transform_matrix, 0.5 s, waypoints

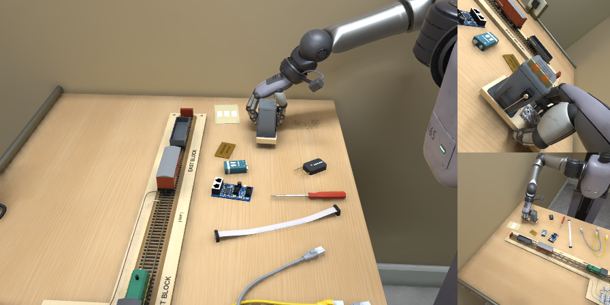R 347 -353 29, 0 6 -100, 100 -2 0, 38, tips 13 11 105, 17 62 105, 3 62 105, -10 61 102. Camera 406 530 581, 3 -81 -59, -100 -3 0
matrix: 0.022 1.000 0.002 0.347 0.998 -0.022 0.055 -0.353 0.055 0.001 -0.998 0.029; gripper: 0.038; thumb: 0.013 0.011 0.105; index: 0.017 0.062 0.105; middle: 0.003 0.062 0.105; ring: -0.010 0.061 0.102

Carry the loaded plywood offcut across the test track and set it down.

matrix: 0.023 1.000 0.003 0.425 0.998 -0.023 0.057 -0.317 0.057 0.001 -0.998 0.091; gripper: 0.023; thumb: 0.014 0.044 0.095; index: 0.017 0.043 0.100; middle: 0.004 0.051 0.102; ring: -0.011 0.057 0.101
